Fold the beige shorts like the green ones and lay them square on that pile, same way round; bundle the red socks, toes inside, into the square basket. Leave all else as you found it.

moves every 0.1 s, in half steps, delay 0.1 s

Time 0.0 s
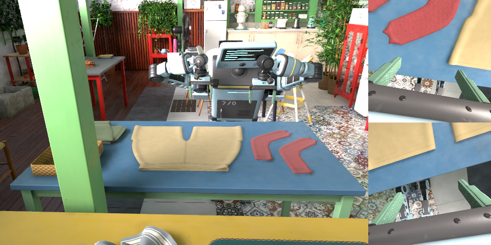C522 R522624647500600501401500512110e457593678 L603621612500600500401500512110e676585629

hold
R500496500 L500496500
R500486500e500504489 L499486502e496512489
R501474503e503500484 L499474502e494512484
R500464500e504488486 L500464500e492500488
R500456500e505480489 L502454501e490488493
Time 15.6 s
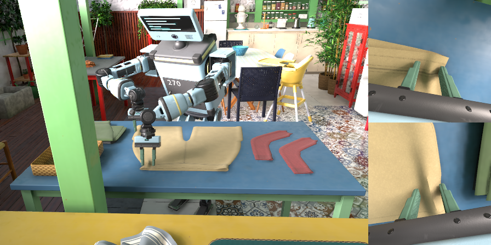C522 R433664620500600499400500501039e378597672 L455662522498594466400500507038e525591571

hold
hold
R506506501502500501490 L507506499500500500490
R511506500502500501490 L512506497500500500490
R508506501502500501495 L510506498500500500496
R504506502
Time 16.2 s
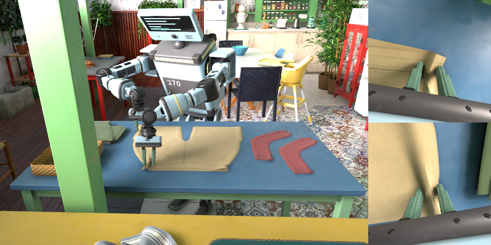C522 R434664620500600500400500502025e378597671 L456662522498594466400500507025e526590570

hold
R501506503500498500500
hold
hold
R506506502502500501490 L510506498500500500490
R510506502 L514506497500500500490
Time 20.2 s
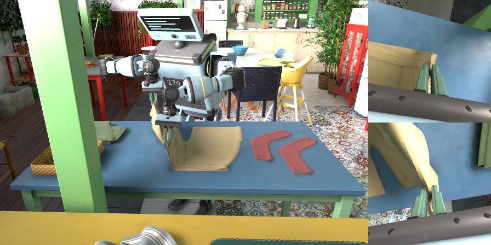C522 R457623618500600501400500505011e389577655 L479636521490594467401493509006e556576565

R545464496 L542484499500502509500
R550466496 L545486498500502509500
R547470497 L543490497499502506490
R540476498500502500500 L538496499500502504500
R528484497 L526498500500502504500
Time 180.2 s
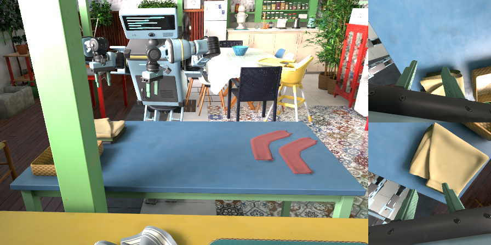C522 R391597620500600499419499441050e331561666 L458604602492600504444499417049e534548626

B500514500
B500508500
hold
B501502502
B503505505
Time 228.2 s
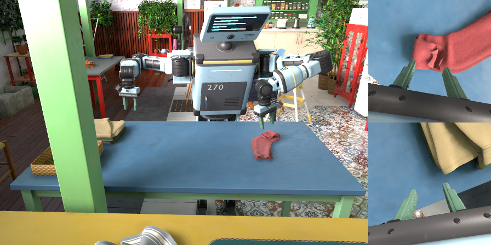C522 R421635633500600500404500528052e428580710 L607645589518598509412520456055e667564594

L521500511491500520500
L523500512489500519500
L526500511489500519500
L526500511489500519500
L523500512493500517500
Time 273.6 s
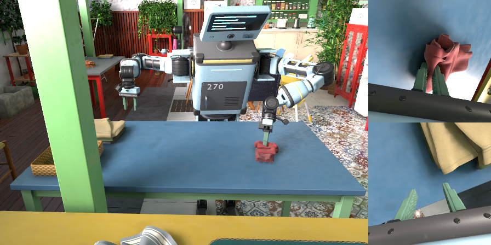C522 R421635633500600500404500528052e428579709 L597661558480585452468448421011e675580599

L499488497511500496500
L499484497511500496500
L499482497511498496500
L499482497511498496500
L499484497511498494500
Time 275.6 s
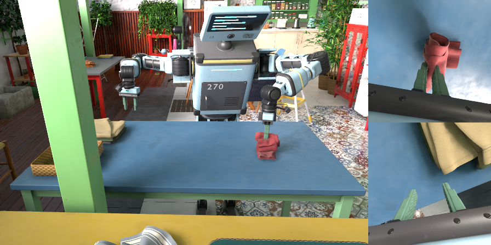C522 R421635633500600500404500528052e428579709 L596646554498600492469492405011e661564590

L498494495512498497500
L499492493512498497500
L500492491512498497500
L499496493513498495500
L497496492511498494500
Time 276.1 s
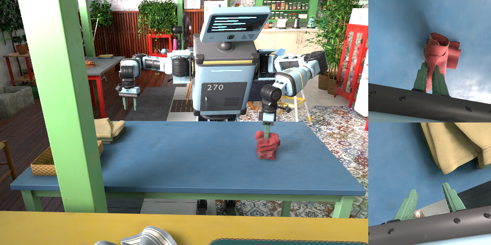C522 R421635633499600500404500528052e428580710 L595644552500600502470502405011e658564588

L497496492511498496500
L499496493510498498500
L501498494510498498500
L498500495
L497500497504500500500
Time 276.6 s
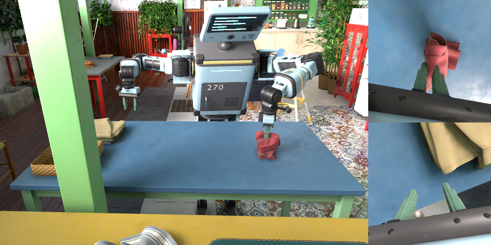C522 R421635633499600500404500528052e428580710 L595643550504599512472513405011e653565586

L499498497503500499500
hold
hold
hold
L500500500503498499500
hold
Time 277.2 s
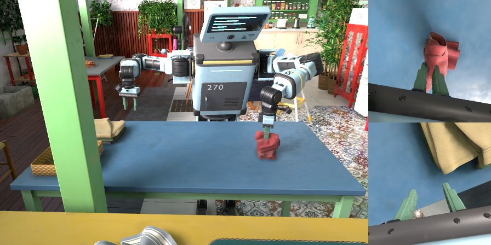C522 R421635633500600500404500528052e428580709 L594643549504599514472515405011e652566585

L501500498505500498500
L499500497508500497500
L498500495510498498500
L499500493512498497500
L499500493512498497500
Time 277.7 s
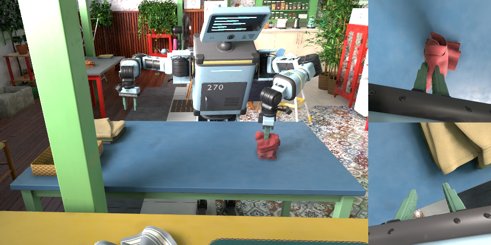C522 R421635633500600500404500528052e428580710 L594643548506598519474520406011e649567584

L498502495512498497500
L499502493512498497500
L499500493512498497500
L499500493512498497500
L500502491512498497500
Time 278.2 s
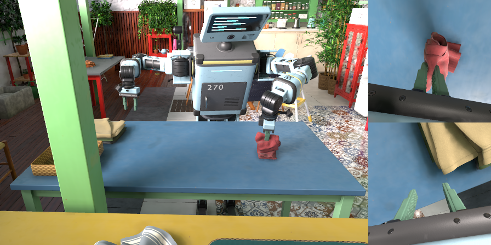C522 R421635633499600500404500528052e428580709 L594643546508594532477533408011e641571581

L498502490512498497500
L498502490512498497500
L498504490511498496500
L498506490511496496500
L498508490512496497500
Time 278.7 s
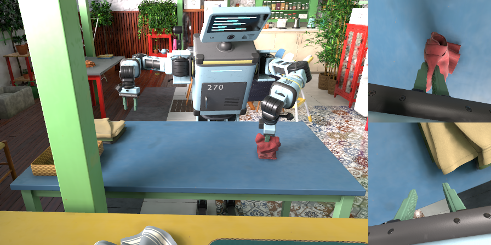C522 R421635633499600500404500528052e428580709 L593643544510591541479542412011e635574579

L497510488512498497500
L497514488512498497500
L497518488512498497500
L498520490510498498500
L497524492505498498500
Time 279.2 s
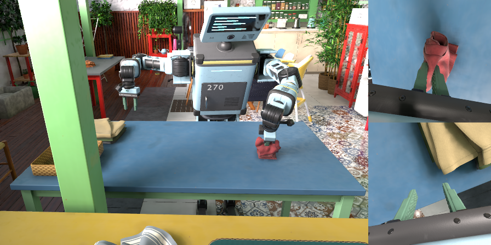C522 R421635633499600500404500528052e428580709 L592647540511585551482552417011e623582577

L500526491505500498500
L499526493
L497518497503500499500
L499512497
hold
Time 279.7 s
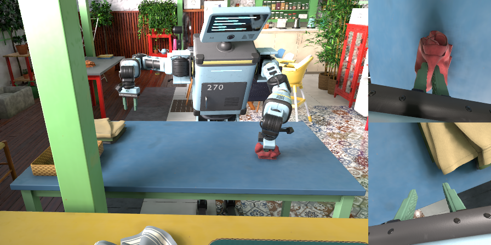C522 R421635633499600500404500528052e428580709 L592653538511583555483556419010e612590578

hold
hold
L499500493497500501500
L497500486495500502500
L495500482493500501500
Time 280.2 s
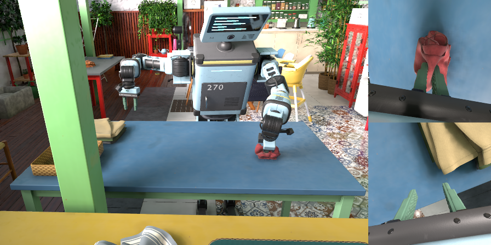C522 R421635633500600500404500528052e428580709 L591653537511583554483555418010e611591579

L494500484
L497502492497500501500e476508505
L498502499
hold
hold
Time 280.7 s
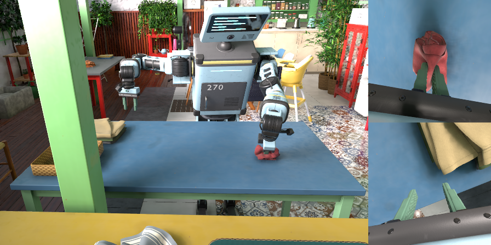C522 R421635633500600500404500528052e428580710 L591653534510586551482552416010e605593580

hold
L496496489492500499524
L494494480484500502500
L494488478481500503500
L495488481481500503500
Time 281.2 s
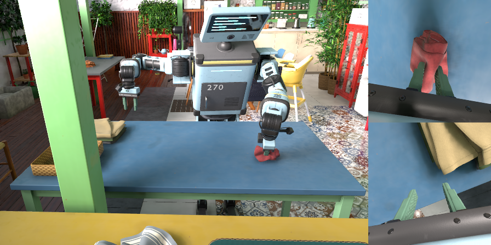C522 R421635633500600500404500528052e428580709 L590653532510589544482545413034e612587578

L495482482482500505500
L497478488482500505500
L498474490481500505500
L498472495483500504500
L497480497490500502500
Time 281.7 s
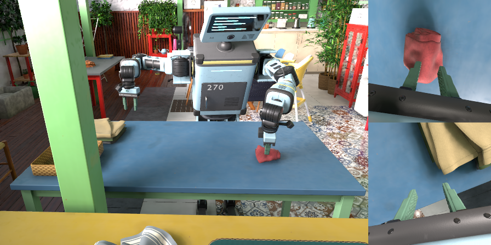C522 R421635633500600500404500528052e428580710 L589648528507595530481530407034e622578577

hold
hold
hold
hold
hold
L508486506495498502500
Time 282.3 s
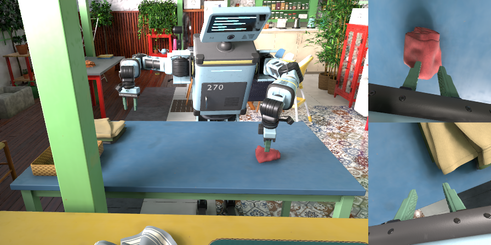C522 R421635633500600500404500528052e428580710 L588645528506596526481526405034e625575578

L517472512488498503500
L525464517482496505500
L526468525481496505500
L528472530481496505500
L527480533481498505500
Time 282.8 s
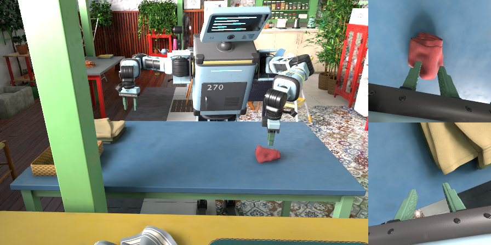C522 R421635633500600500404500528052e428580710 L594638533502599512483512402034e644563583

L523488532482500505500
L519492528488500503500
L510496517493500501500
hold
L500502500
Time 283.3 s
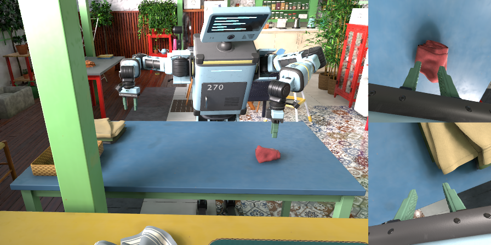C522 R421635633500600500404500528052e428580710 L599635539499600500483500401034e655558588

hold
R500500500500500500506
R501498494 L502500501500502500500
R501498487 L504498502
R502496475 L506496502500502500500
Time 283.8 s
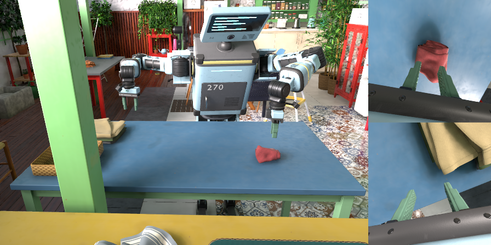C522 R421635633500600500404500528058e428580709 L599636539500600500483500401034e655559588

R501494461501498498500 L508494506500504500500
R504490445499498497500 L512494507500506500500
R507488433499498497500e463504440 L516492509500508500500
R512488422499496497500e460506422 L519490511500508500500
R516486413499496497500e460502411 L521488511500508500500
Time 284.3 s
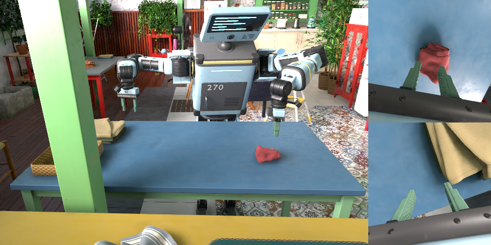C522 R422633621501600500404501527058e420579697 L602634541500600500478500402034e658558590

R524484406499496497500e463502403 L524488515500510500500
R529486403499496497500 L526490516501512498500
R532488407499496497500 L527490518503512499500
R536488413499496497500 L525488517500512500500
R541490422498496495500 L522492518500512500500
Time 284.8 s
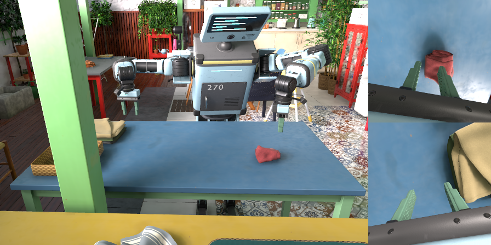C522 R428630596504600500403504523058e411579671 L608631545500600500469500405034e664556594

R542492429498496495500 L522494518500512500500
R544496438499496497500 L525494517500512500500
R551498444499496497500 L524494519500514500500
R560500447497498497500 L524496519502516501500
R565502450498498495500 L524498521502516501500
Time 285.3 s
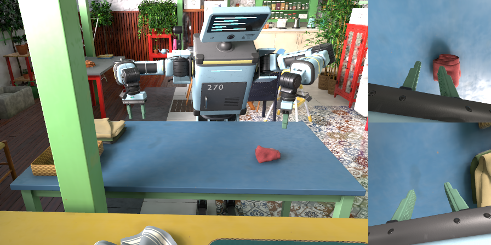C522 R442628575507600499402508520058e411579645 L616629551500600500456500410034e673556601

R573502451 L524498521500516500500
R582502451500498496500 L524498521501516498500
R586502452500496496500e525496422 L524498521501516498500
R592502455498496495500e528492425 L524498521500516500500
R595502456 L524498521500516500500
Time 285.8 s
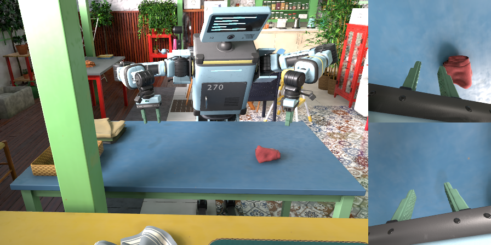C522 R461629563511599499402511518058e415579629 L621629556500600500444500417034e678557606

R601504459499498497500 L523500523500516500500
R601504463500498496500 L521498522500516500500
R601506468498496495500 L521500522500516500500
R600504471498496495500e550500435 L517498521500516500500
R600504476500498496500e553498438 L515498522500516500500
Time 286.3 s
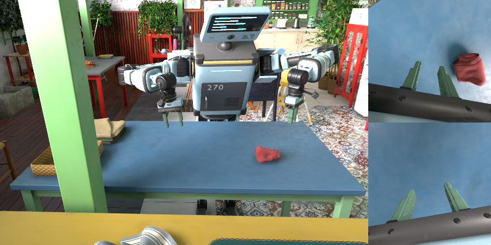C522 R488630552514599498402514515058e427580608 L627628562500600500432500427034e684559612

R598504481500498496500e553500444 L513500521500514500500
R595506487498498495500e553504449 L513500521502512501500
R594506489498498495500e556504452 L511498520500512500500
R594508489498496495500 L509500519500510500500
R594508489498496495500 L510500517500508500500
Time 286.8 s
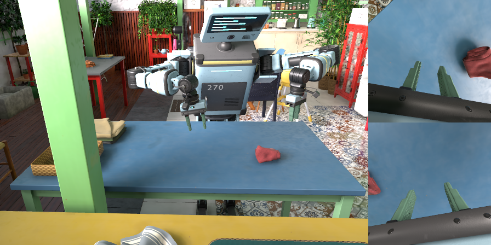C522 R515631547518598498403518513058e442580592 L631628568500600500423500437034e689560618

R594514490501498494500 L509502519501508498500
R594512489501498494500 L509500519501510498500
R594514489500498496500e572506464 L509500519500510500500
R594514490498498495500e573504468 L508498517500508500500
R595516491498498495500e572508475 L508498517500508500500
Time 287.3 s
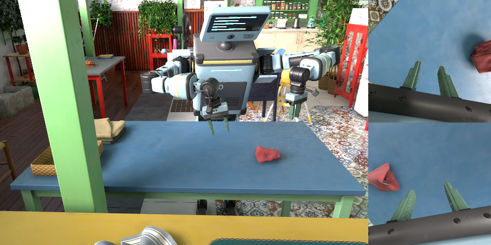C522 R540635544523597498403523510058e461583581 L634628573500600500417500444034e692562622

R596516489499498493500e578512477 L508500517500510500500
R594518489e580514482 L507502518502510501500
R589518491500498496500e578514486 L505500518502508501500
R585516491498496495500e571512492 L504500515500508500500
R571516492498498495500e563512495 L503500512500508500500
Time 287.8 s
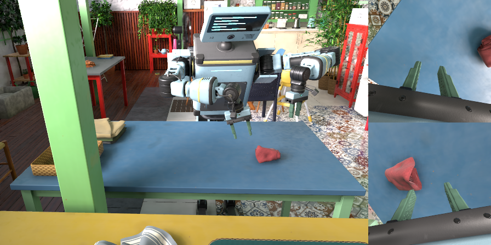C522 R566639541527596498404527508058e482586575 L636628578500600501413500451034e694563627

R561512494 L502498510500506500500e504512506
R548512495499498497500 L501500507500504500500
R537510494499498497500 L501502507
R526504496 L500500504500502500500
R513502499
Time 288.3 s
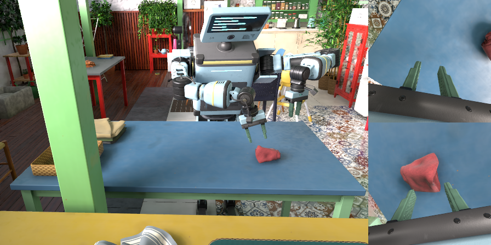C522 R582643539530595498405530506058e497588575 L636628580500600500411500455034e696566629

R507500499
R503500499
R500500500
hold
R500502500
R502514501
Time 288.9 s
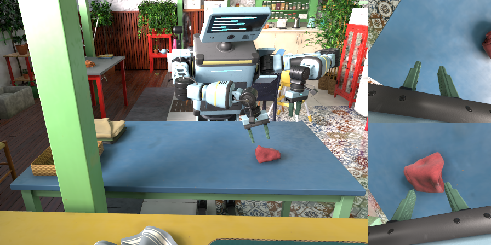C522 R584643539531595498405531506058e499589575 L636628580500600500410500456034e696566629

R502528501
R504540502501500498500
R504546502
R504550500
R504548500
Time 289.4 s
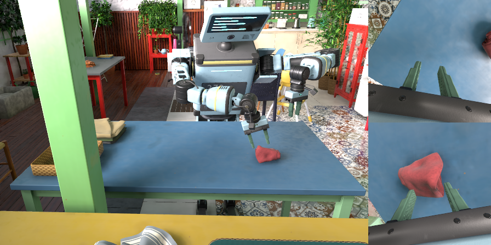C522 R585651539531595498405531506058e500593576 L636628580500600500410500456034e696566629

R504542500e509514504
R504532500
R502518501
hold
hold
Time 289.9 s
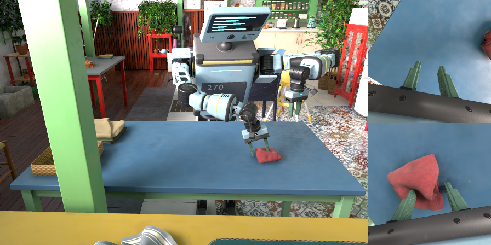C522 R586661539531595498405531506058e502598577 L636628580500600500410500456034e696566629

hold
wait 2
R501502498
R503504499
R502506501
R502506501
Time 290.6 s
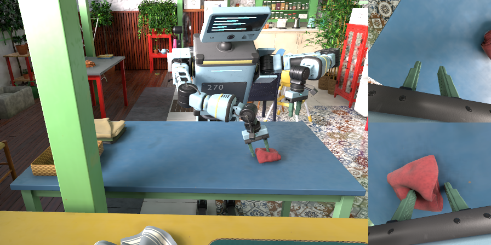C522 R586661539531595498405531506058e502598577 L636628580500600500410500456034e696566629

R502506501
R503506499
R503508499
L500500500
hold
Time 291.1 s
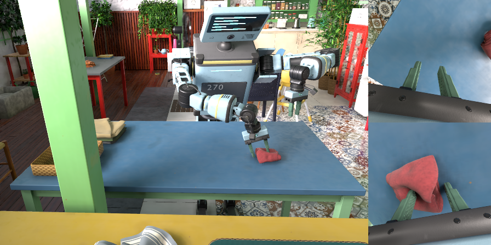C522 R586662539531595498405531506058e503599577 L636628581500600500410500456034e696565629

R502506501
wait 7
R504506500501500498488
R504508500
R507508499499500497500
R507504499499500497500
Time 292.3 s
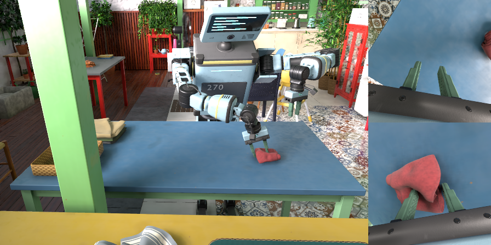C522 R586663539531595498405531507047e503599577 L636628581500600500410500456034e696566629

hold
hold
hold
R504506500499500497487
R504506500501500494500
R506506501500500491500
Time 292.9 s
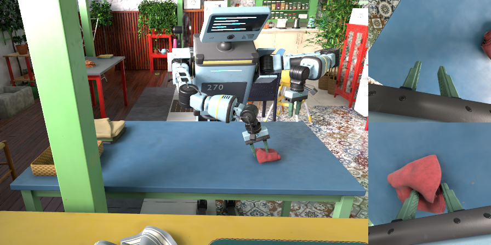C522 R587663539532595498406532506041e503599577 L636628581500600500410500456034e696565629

R503504499500500491497
R503506499500500491500
R503506499
hold
hold
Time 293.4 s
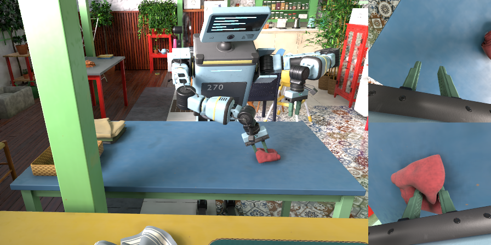C522 R588663539539592498408539506032e501601578 L636628581500600500410500456034e696565629

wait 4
R503506499501500498490
R504508500500500496500
R504508500500500491500
R503506499500500491500
R503508499499500493500
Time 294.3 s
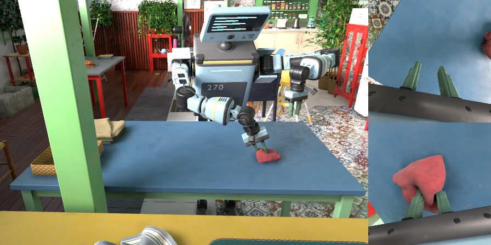C522 R589663539544590498410544506023e499603578 L636628581500600500410500456034e696566629

hold
hold
hold
R500508500500500500490
R502508501502500496490
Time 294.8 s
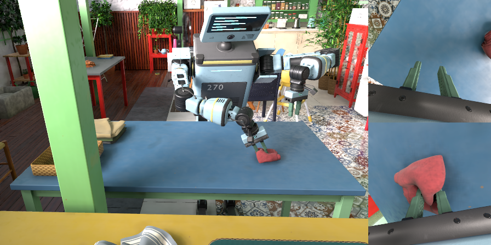C522 R589663539546589497411546505019e498604578 L636628581500600500410500456034e696566629

R503508499501500494491
R503510499501500494492
R500510500500500496493
R498510499500500500493
R498510499499502502494
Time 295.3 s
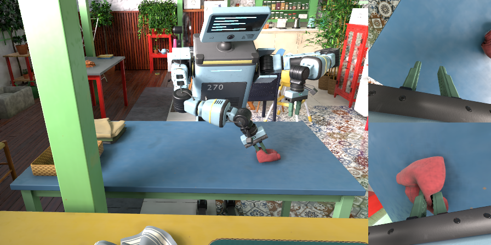C522 R590663539551586497414551505012e496605578 L636628581500600500410500456034e696565629

hold
hold
R498510499502500501500
hold
hold
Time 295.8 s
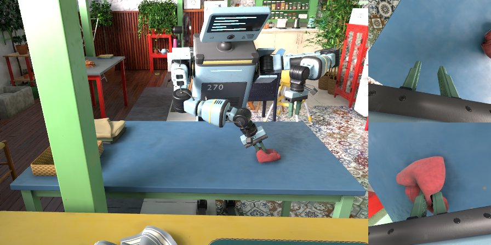C522 R590663539551586497414551506012e496605578 L636628581500600500410500456034e696566629

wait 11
R500508500
R500504500
R501504498
R501502498
R500500500499500502500
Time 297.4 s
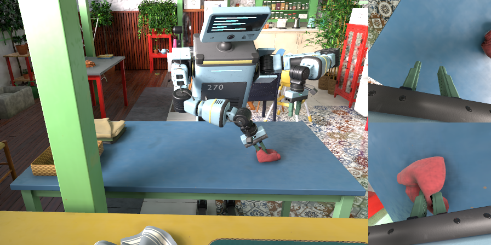C522 R590662539551586497414551506012e496605578 L636628581500600500410500456034e696566629

R502498501
R503482499500500504500
R504464500
R504452502500500504500
R503448503
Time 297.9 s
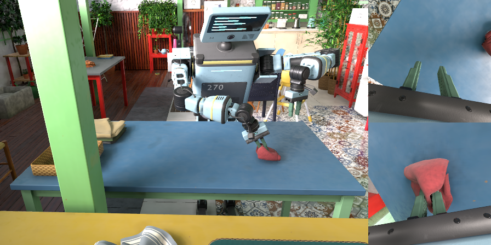C522 R591656539548587497413549506011e497602577 L636628580500600500410500456034e696566629

R501446503500500504500
R501446503e503462493
R501448503500500504500
R497452501500498504500
R493456501501498503500
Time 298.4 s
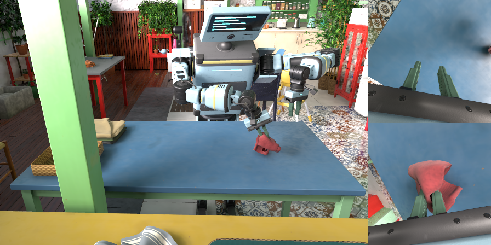C522 R591642539545589497411545506011e498593576 L636628581500600500410500456034e696565629

R486454503501500503500
R475456502
R466458503501500503500
R461464505501500503500
R461466505499500502500
